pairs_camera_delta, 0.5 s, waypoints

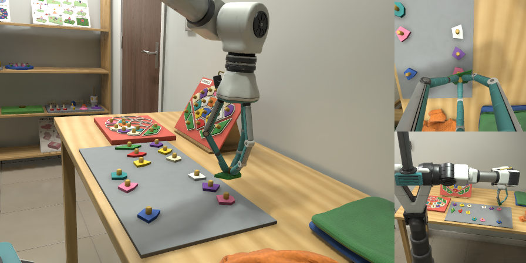R 71 77 722, -6 96 27, 100 7 -3, 8, tips 0 -10 199, 9 5 199, -9 5 199. Base. Camera 1125, 6 -96 -26

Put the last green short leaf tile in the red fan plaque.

position x=-59 y=-41 z=+130 rotation rx=+1.6 ry=-23.2 rz=-6.4 grip=-8 thumb thumb_x=+0 thumb_y=+9 thumb_z=-3 index index_x=-13 index_y=-6 index_z=-5 middle middle_x=+14 middle_y=-6 middle_z=-5 | base forward=+0 left=+0 turn_left=+0.0
